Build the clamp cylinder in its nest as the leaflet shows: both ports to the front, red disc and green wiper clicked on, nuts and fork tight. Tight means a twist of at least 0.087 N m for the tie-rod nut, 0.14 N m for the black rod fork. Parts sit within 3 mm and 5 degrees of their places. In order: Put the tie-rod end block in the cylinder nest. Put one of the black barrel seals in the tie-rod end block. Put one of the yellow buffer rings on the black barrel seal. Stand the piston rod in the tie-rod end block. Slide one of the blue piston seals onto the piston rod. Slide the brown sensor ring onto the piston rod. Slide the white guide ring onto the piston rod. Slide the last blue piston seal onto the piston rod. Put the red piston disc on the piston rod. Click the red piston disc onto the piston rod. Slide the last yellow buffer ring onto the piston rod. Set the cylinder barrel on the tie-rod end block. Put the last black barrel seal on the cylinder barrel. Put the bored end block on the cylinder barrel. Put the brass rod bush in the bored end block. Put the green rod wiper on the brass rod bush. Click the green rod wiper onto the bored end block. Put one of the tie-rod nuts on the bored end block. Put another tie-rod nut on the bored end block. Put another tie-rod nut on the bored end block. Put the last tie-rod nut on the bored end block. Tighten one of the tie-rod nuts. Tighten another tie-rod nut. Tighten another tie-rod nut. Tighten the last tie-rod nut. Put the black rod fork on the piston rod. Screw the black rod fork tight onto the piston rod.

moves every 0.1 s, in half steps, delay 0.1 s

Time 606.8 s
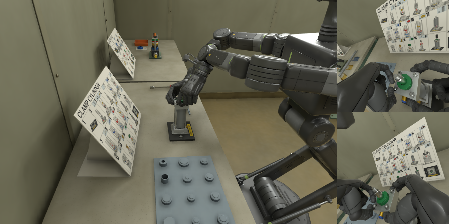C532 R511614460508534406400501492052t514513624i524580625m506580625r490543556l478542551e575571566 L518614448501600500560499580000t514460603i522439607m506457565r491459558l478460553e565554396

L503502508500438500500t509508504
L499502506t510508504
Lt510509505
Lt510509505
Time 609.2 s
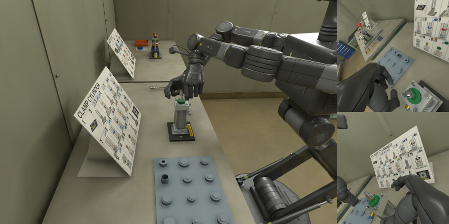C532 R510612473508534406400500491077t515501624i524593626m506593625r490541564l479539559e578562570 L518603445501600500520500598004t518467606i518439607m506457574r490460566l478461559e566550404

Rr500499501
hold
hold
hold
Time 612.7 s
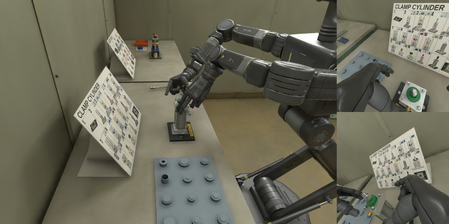C532 R510612475508534406400500491072t515488623i515605624m506544574r490540566l479539559e579560570 L517607442478590538559481579093t515506624i524398625m506399625r490460566l478461559e571552371

L499510487524526521500t500498500i500501500m500502500
L498508488526526522500t500496500i500501500m500502500e535532434
L498510488526526522500t500491501i500504501m500505500r500500498l501500498
L497510486524526521500t500499500i500501500m500501500r500500501l501500500
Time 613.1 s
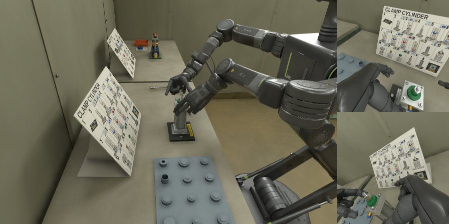C532 R510612475508534406400500491072t515488623i515605624m506544574r490540566l479539559e579560570 L516609441474578557575480563087t515503625i523401625m506401625r490460566l478461559e578559357

L497512486524526521500t500493501i500505501m500505500r500500499l500500499
L497510488524526521500t500504499i500500499m500501500r500500501l500500501
L496512490524526521500t499500500i500499500m500502500
L496510490526526522500t500492500i500503500m500505500r500500499l500500499
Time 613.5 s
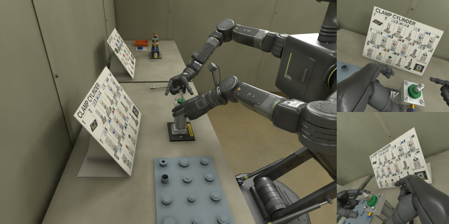C532 R510612474508534406400500491072t515488623i515605624m506544574r490540566l479539559e579560570 L515611439476564573588483544077t515498625i523405626m506406625r490460565l479461559e586567346

L495510491526526522500t500500499i500503500m500501500r500500501l500500501
L496510494526526522500t500496500i500503500m500503500r500500499l501500500
L496510498524526521500t500504499i500499499m500499500r500500501l500500501
L496510509521524518500i500501500
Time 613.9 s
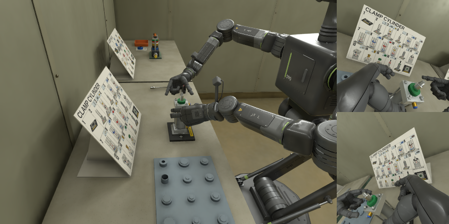C532 R510612474508534406400500491072t515488623i515605624m506544574r490540566l479539559e579560570 L514613438482547587596491525074t515496625i523407626m506408625r490460566l479461559e592576341

L494508524518520514500
L496504540511512509500
L496500544t500501500
L499496532
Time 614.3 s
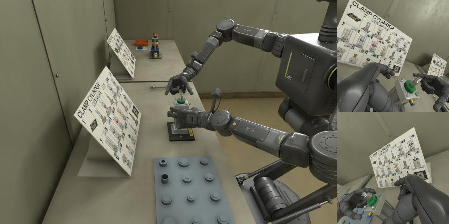C532 R510612474508534406400500491072t515488623i515605624m506544574r490540566l479539559e579560570 L513615443491535593599499510075t515498624i523408626m506408625r490460566l478461560e593585343

L501498513
hold
hold
R504490491515502500500t500504501i500496501
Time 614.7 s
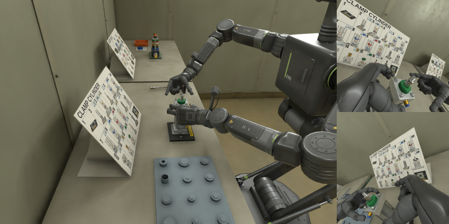C532 R510612474508534406400500491072t515488623i515605624m506544574r490540566l479539559e579560570 L513615447491534593599499510076t515499624i523408626m506408625r490460566l478461560e591587345

R506482485530504500500t500511503i500494502m500500499r500500499
R510476481539504499500t500506501i500499500m500499500r499500500
R512480481539504499500t500506500i500496500m500499500
R510480481539504499500t500507499i500492500m500500501r500500501 L503498499
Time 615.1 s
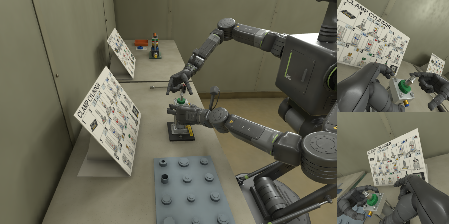C532 R511610472507549413400502493062t515496625i515602625m506544574r490540566l479539559e580559571 L513614447491534593599499510076t515499624i523408626m506408625r490460566l478461560e591587345

R509480480539506499500t500504500i500491500
R507478479539506501500t500505499m500501500
R509480480539506501500t500505497i499492491
R509482478539504499500t500509491i499490486
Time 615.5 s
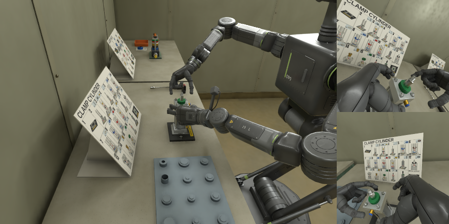C532 R513607469504571429400503498051t515501625i516591626m506544575r490540566l479539559e578556568 L513615447490534593599499510076t515499624i523408626m506408625r490460566l478461560e591587345

R509480478539504499500t501512483i501490483
R509482480539504499500t501510485i501495490
R509482480539506499500t500505491i501496495
R509482480539506499500t500503497i501496499
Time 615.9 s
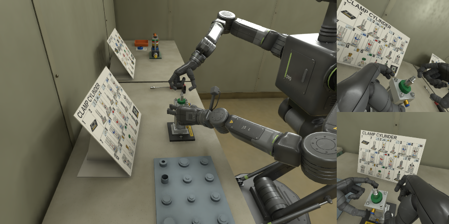C532 R514604466502587451400503502032t516514610i516578609m506544574r490540566l479539559e572546559 L513615447490534593599499510076t515499624i523408626m506408625r490460566l478461560e591587345

R509482478539504499500t501506499i501494499
R509482478539504499500t501511499i500495499
R509482478539504499500t501512499i501493499
R509484480537506500500i501489500e485456418
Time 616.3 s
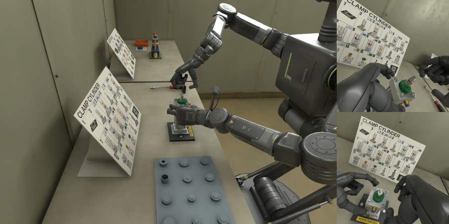C532 R515601463501597477400502506022t517521607i517573608m506544574r490540566l479539559e567537546 L513615447490534593599499510076t515499624i523408626m506408625r490460566l478461560e591587345

R508486482535506500500
R507490490524504499500t500503500i500495500
R504496495t500499500i500499499
Rt500502498i501493497m500500498r500500498l500500499
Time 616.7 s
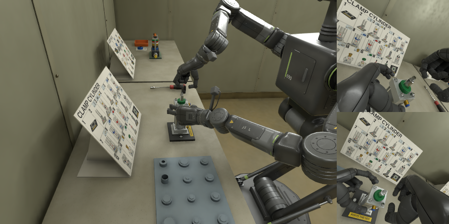C532 R517599460500600500400500510009t517530606i518563608m506544574r490540566l479539559e565530531 L513614446490534593599499510076t515499624i523408626m506408625r490460566l478461560e591587345

Rt500499500i500498500m500499500r500500499l500500501
Rt500501500i500499500
Rt501508498i501494498m500500499r500500499l501500499
Rt500501501i500501501m500501501r500500501l501500500
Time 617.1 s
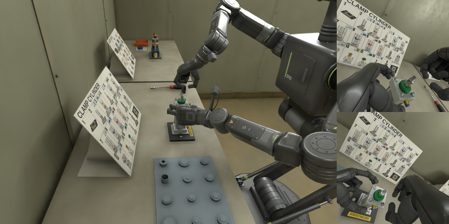C532 R517599460501600500401501510006t517530606i518560607m506543574r490540565l478539560e565529531 L513615447491534593599499510076t515499624i523408626m506408625r490460566l478461560e591587345

R500498504t500502500i500498500m500501500r500500501
Rt500498502i499504502m500500501
hold
hold
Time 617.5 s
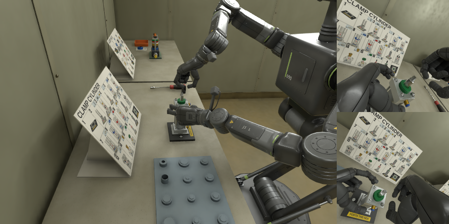C532 R516599460501600500401500510003t517533606i518559607m506544574r490540566l479539559e565530531 L513615447490534593599499510076t515499624i523408626m506408625r490460566l478461560e591587345

R504506502t500499500 L502498505
R504512502i500501500 L502498510502502501500t500496500i500501500m500503500
R504518502 Lt500494500i500503500m500505500
R502516501 L502498505m500505500
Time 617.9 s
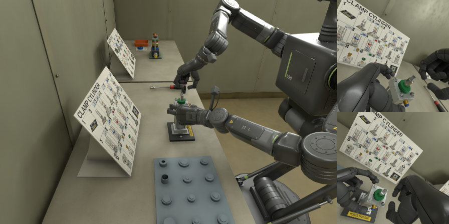C532 R517600460501600500401501510005t518533607i518561608m506543574r490540566l479539560e565530531 L513614447491534594600500510075t515498624i523408626m506408625r490460566l478461560e591587346

R502516501 Lt500495500i500503500m500505500
R502516501499500502500 Lt500495500i500503500m500505500
R504518502 Lt500495500i500503500m500505500
R503516503 Lt500495500i500503500m500505500
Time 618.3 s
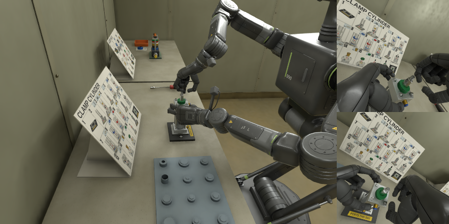C532 R517604460500600500401500510005t518532606i518561608m506543574r490540566l479539560e564532531 L513614448491534594600500509064t515492624i523412626m506415625r490460566l478461560e591588346

R503516503 Lt500496500i500503500m500505500
R502516501 Lt500501500i500503500m501500500
R502518501 Lt500501500i500503500
R502516501e498502495 Li500504500
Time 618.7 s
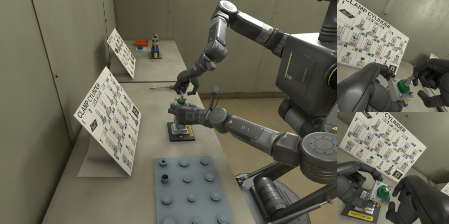C532 R517608461500600500401500510005t518532606i518561608m506543574r490540566l479539560e563534531 L513614448491534594600500509057t515489624i523416626m506418625r490460566l478461560e591588346

Re500498496
Li500504500m499500500
R504498502 Lt500493500i500502500m499504500
Lt501479498i500509499m499510498r500500498l501500498
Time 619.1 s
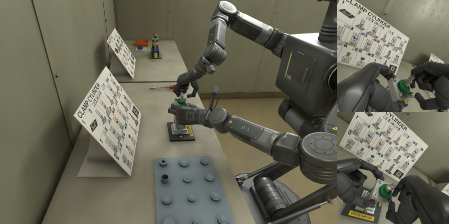C532 R517610461500600500401500510005t518532606i518561608m506543574r490540566l479539560e563534530 L513615448491534594600500510057t515490624i523418626m507417625r490460566l478461560e591588346

Lt502466493i499516497m500516496r500500497
R502498501 Lt503464491i499518497m500517495l501500497
Lt503464490i499520496m500519495r500500497l501500497
L501498503t503464490r500500497
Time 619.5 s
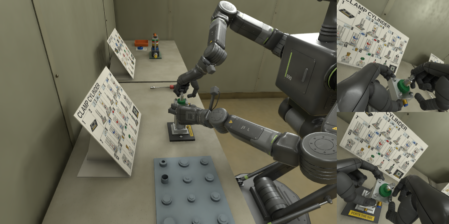C532 R517610461500600500401500510005t518532606i518561608m506543574r490540566l479539560e563534530 L513615448491534594600499509052t515486624i524419625m507419625r490460563l479461557e591588346

Ll500500498
Lr500500497l500500498
hold
L501498503i498519497r500499497l500499498
hold
R502502501
R501508503 Lr499499498l500499498
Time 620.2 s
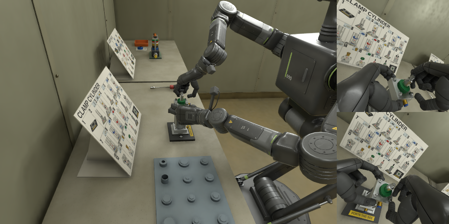C532 R517610460500600500401500510005t518532606i518561608m506543574r490540566l479539560e563534530 L513615448491533594600499509052t515486624i524420625m507420625r490459558l479460553e591588346

R501514503500502500500
R501516503
R502512501 Lr500498499l500499499
hold
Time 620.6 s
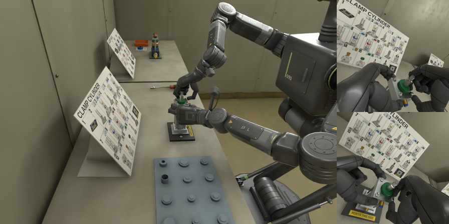C532 R517614461500600500401500511005t518532606i518561608m506543574r490540566l479539560e562536530 L513615448491533594600499509052t515486624i524420625m507420625r490458556l478459551e590588346

hold
R502502501500498500500t500503500i500498501
R502502501500502500500t500505500i500496501
R504500502501526498500t500503500i500498501
R504502502501556498500t500503498i500498498m500500499r500500499l500500499
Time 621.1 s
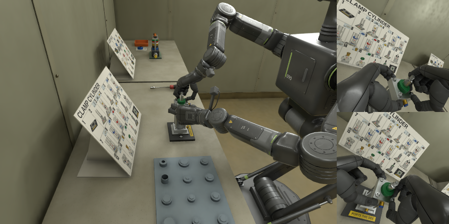C532 R517614460500600500401500513002t517535607i518559608m506543574r490540566l479539560e562536529 L513615448491534594600499509052t515486624i524420625m507420625r490457556l478458551e590588346

R502502501500586500500m500500498r500501498l500500498e487504423 L501498503
R504502502500608500500t501503498i501498499m500500497r500500497
R504500500500620500500i500498500l500500498e489522399
R504498500501614498500t501502500i500499501r500500499
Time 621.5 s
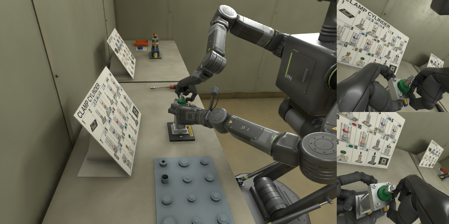C532 R517614460500600499427500568000t517536605i519558606m506543571r490540564l479539558e560538516 L513615448491533594600499509052t515486624i524420625m507420625r490457556l478458551e590588346

R504500502503576499500t500501500i499500500m500500501r500500501l500500501
R504500502503526499500t500499500i500500499
R503500503500462500500i500501499
R500500504498414499500e506472561
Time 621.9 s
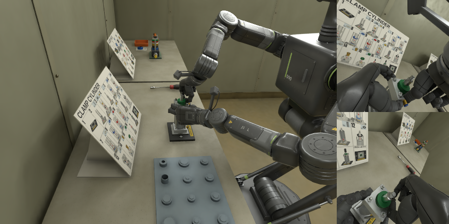C532 R517614460500600501459500591000t517536605i518559606m506543572r490540564l479539558e559542504 L513615448491533594600499509052t515487624i524420625m507420625r490457556l478458551e590588346

R499498506498388499500
R500498504500384500500t499499500e512480594
R500498504499396502500
R501498503499420502500t500499501i500500502m500500502r500500502l500500501e512498573
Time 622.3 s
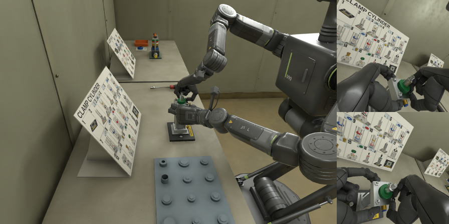C532 R517614460501600500408500538002t517535605i519559606m506543572r490540564l479539558e560537520 L513615448491534594600499509052t515486624i524420625m507420625r490457556l478458551e590588346

R501498503500452500500t501501500i500501501
R501500503500484500500t501506498i500497499m500500499r500500499l500500499
R502500501498524499500t501511495i501492496m500500497r500500497l501500497
R502500501498558499500t501510496e492496449
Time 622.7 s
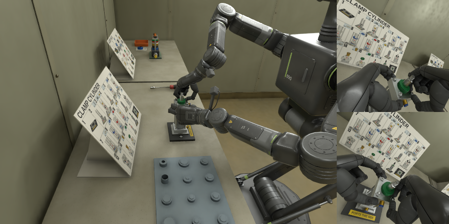C532 R517614461500600501401500512000t517536605i519558606m506543573r490540565l478539559e562537529 L513615448491534594600499509052t515486624i524420625m507420625r490457556l478458551e590588346

R502500501500588500500t501508497i501494498m500500497r500500497l501501498
R502500501502608501500i501493497m500500497r500500497l500500498
R503500499500618500500t503509496i501493497m500500497l500500498e486528400
R503500499500614500500t503508496i501494497
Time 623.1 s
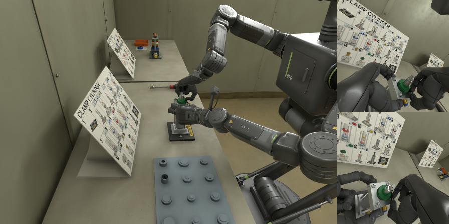C532 R517614460500600500427500568000t515536605i519557606m507543569r491540561l479540555e560538516 L513615448491533594600500510052t515486624i524420625m507420625r490457556l478458551e590588346

R503500499502576501500t501502499i500498499m500500501r500500501l500500501
R502502501502526501500t500499500i500500499m500500502
R501502503500464500500t500498501i500501500
R500502504498414499500t500498501i500501500e505474559
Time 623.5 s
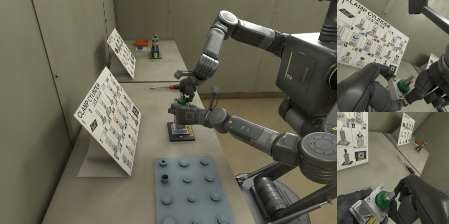C532 R517614460500600500459500591000t515536605i518559606m507543569r491540562l479540556e558542505 L513615448491533594600499509052t515486624i524420625m507420625r490457556l478458551e590588346

R500498504500388500500
R500498504500386500500e514476591
R500500504500398500500t500499500
R500500504500418500500t502499501i499499502m500500505r499500504l500499504 Lt504463490
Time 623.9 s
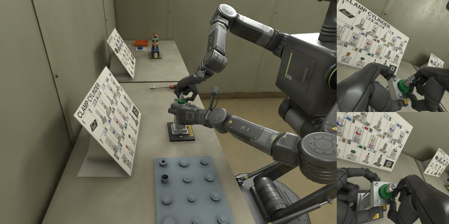C532 R517614460500600500408500539002t515535606i519559606m507543569r491540562l479540556e560537519 L513615448491534594600500509052t515486624i524420625m507420625r490457556l478458551e590588346

R501500503500452500500t503502500i500500501
R502500501498484499500t502505499i500498500m500500502r500501501l500500501
R503500499498524499500t501506498i500497499m500500498r500501498l501501498
R503500499498556499500t500504499i500498500m500500497e492496449
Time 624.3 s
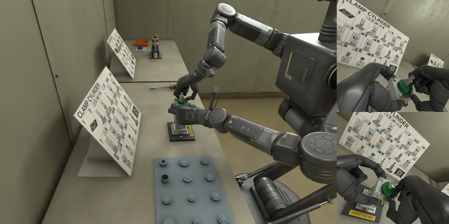C532 R517614461500600500401500512000t517536606i518558607m507543573r490540565l478539559e562537530 L513615448491534594600500509052t515486624i524420625m507420625r490457556l478458551e591588346

R503500499500588500500t501503499m500500497r500501498l500500498
R502500501500610500500m500501498
R503502499500620500500r500500498l500500499e487528403
R502502501502614501500t501502499r500500499
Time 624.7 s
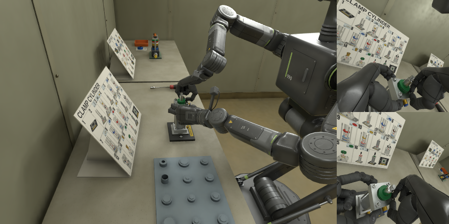C532 R517614460500600499426501568000t517536606i518558607m507544570r490541562l478540556e559538517 L513615448491533594600500509052t515486624i524420625m507420625r490457556l478458551e590588346

R504500502503578499500t500501500i500500499m500499500r500500501
R506500502501528498500t500499500i500501500m500499501r500500501l500500501
R502500505500464500500t500498500i500501500e503484519
R502500505500416500500i500501500
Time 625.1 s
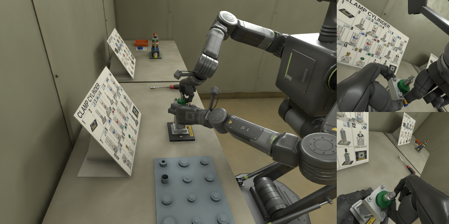C532 R517614460500600500458500591000t517536605i518559607m507543570r490541563l478540556e558542505 L513615448491533594600500509052t516486624i524420625m507420625r490457556l478458551e590588346

R500500504500390500500
R500500504498384499500e511484596
R499500502498396499500i500501501
R501500503500418500500t499499501
